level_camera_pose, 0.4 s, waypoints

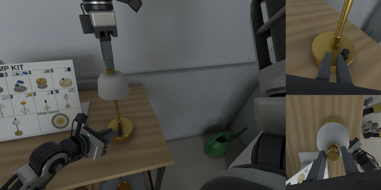R -98 127 332, 0 100 0, 39 0 -92, 32. L -123 397 293, 47 51 72, 84 1 -55, 12. Base. Head -34 36. Camera 1244, 0 59 81, 100 0 0
R476532333500600500539500408032 L469599323547551572584501445012 B500500500 E500500

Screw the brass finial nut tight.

R476532333500600500596500471032 L469602323546553571584500445012 E501500
